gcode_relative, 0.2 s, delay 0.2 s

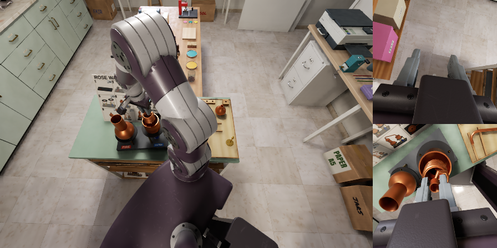R 364 -288 294, 2 -11 -99, -97 -22 0, 19. L 354 393 244, 58 40 -71, 58 -82 1, 52. Base. Head -55 60. Camera -21 -55 877, 28 -41 -86, -82 -57 0

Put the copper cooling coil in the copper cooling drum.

T1 G91 G1 X0.2 Y-0.4 Z-15.5 A0.0 B0.0 C0.0 S0.1
